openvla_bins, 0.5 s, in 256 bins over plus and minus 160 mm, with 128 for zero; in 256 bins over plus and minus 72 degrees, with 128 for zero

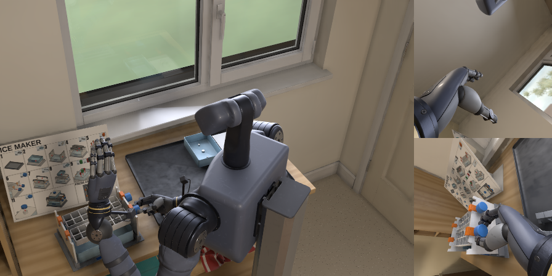R -257 265 1899, -84 32 -44, -52 -25 82, 26, tips 16 25 124, 24 66 125, 6 67 125, -10 43 56, -22 42 51. L -301 38 1418, -35 -88 31, -52 46 72, 96, tips 15 12 123, 21 -106 124, 4 -106 125, -13 -107 122, -28 -104 102. Base. Camera 1532, 3 -77 -64

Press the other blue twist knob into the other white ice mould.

128 128 128 128 128 128 105 127 115 130 128 138 129 128 138 130 128 127 129 128 127 129 128 128 128 128 128 128 255 128 128 128 128 128 128 128 128 128 128 128 128 128 128 128 128 128 128
